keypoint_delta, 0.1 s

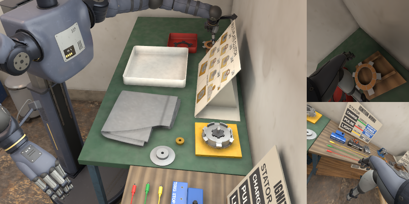R -299 653 443, 0 100 0, 87 0 -49, 96, tips 15 -12 123, 21 106 124, 4 106 125, -13 107 122, -28 104 102. L 314 790 1460, 0 100 0, -14 0 -99, 96, tips 15 29 113, 21 -122 113, 4 -123 115, -13 -123 111, -28 -117 92. Camera 1705, -2 65 76, 100 4 0

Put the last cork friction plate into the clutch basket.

R500500500 L500500500500500500500500500t500500500i500499500m500500500r500500500l500499499
